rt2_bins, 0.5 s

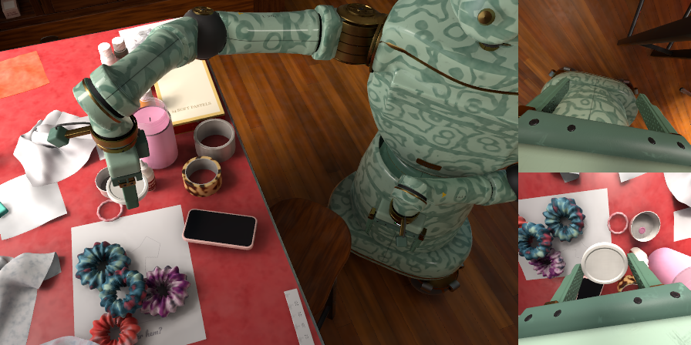R 645 -480 889, 6 -6 -100, -67 -74 1, 73. L 284 -15 484, 0 0 -100, 0 -100 0, 110. Camera 970 -63 1578, -53 -26 -81, -45 90 1

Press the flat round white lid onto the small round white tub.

0 108 61 104 124 123 105 120 128 128 128 128 128 128 0
